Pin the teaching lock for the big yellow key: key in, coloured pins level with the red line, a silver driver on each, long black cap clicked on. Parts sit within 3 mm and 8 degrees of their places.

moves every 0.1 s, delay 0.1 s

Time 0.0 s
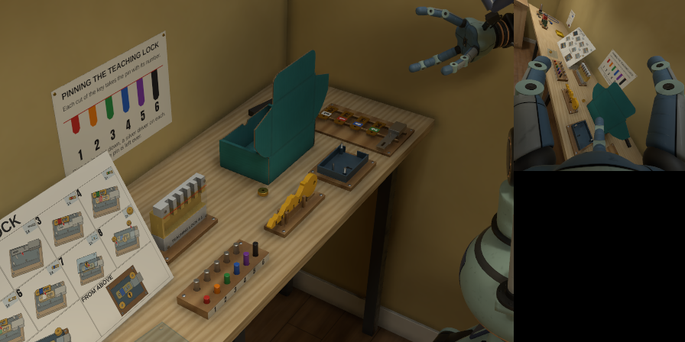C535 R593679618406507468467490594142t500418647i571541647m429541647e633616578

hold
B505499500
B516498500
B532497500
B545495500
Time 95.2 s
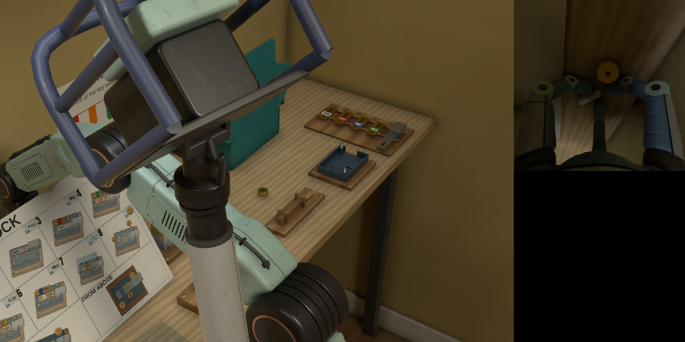C535 R387775551501600500435501576024t500479632i517510632m482510632e447670506

Rt500504500i496498500
Rt500504500i496498500m504498500
Rt500504500i496497500m504498500
Rt500504500i496497500m504498500
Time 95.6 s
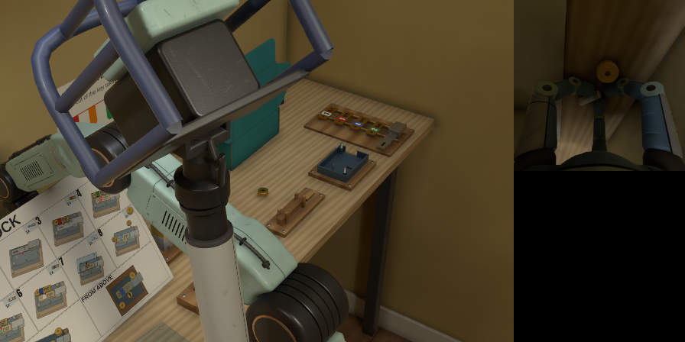C535 R387775551501600500435501576015t500484632i513508632m486508632e447670506

Rt500504500i496498500m504498500
Rt500498500i496498500m499500500
Ri496498500
Ri496498500
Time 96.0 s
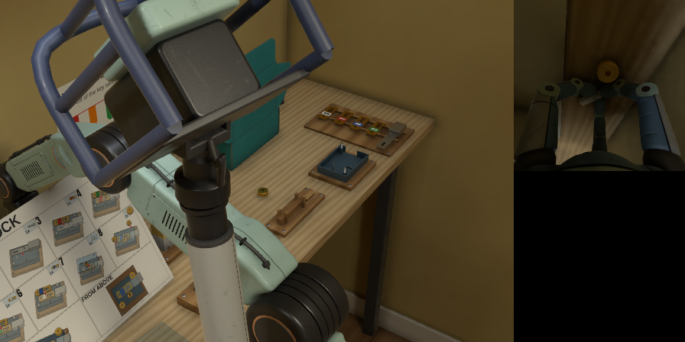C535 R387775551501600500435501576010t500485633i509505632m488508633e447670506

Rt500499500i496498500
R500500500t500502499i499499499m501499499
R500497500t500504498i498498497m504498497
R500494500i498499497
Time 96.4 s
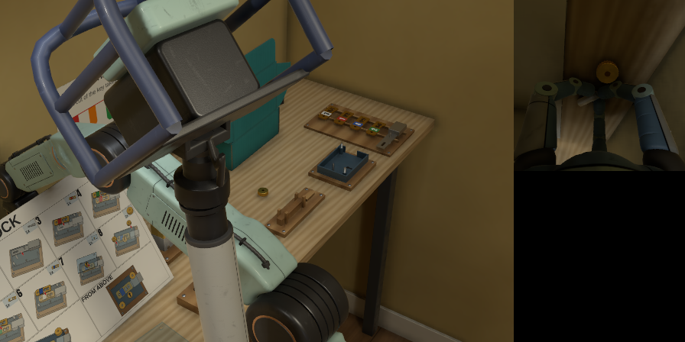C535 R387775550501600500435501576008t500484632i505503632m487507632e447670506

R500491500i498499498m504498498
R500490500
R500489500m503497499
R500489500
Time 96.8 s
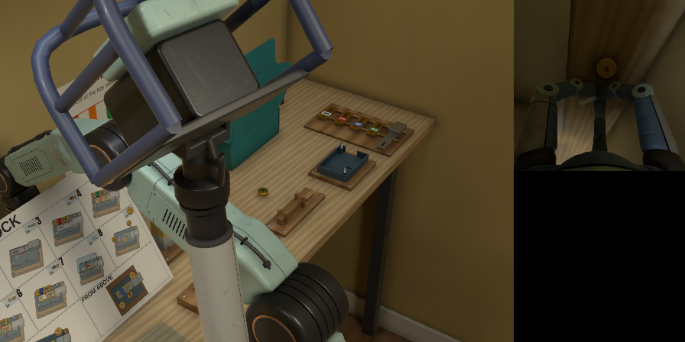C535 R387770550501600500435501576005t500486631i504502630m489507631e448667505

R500491500t500503499m503496498
R500495500
hold
hold
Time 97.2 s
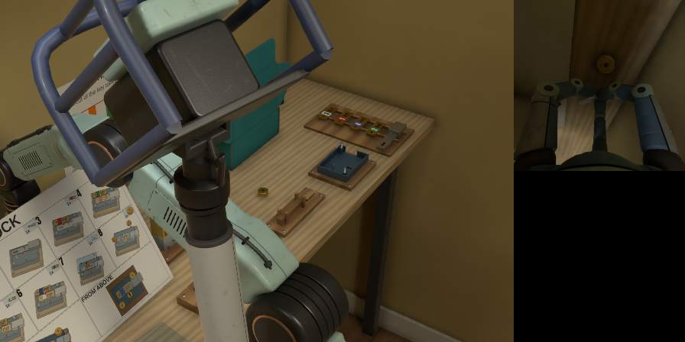C535 R387768550501600500435501576004t500486632i504502630m490507632e449666505

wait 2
R502493501
R504485503
R507478506
R510475510
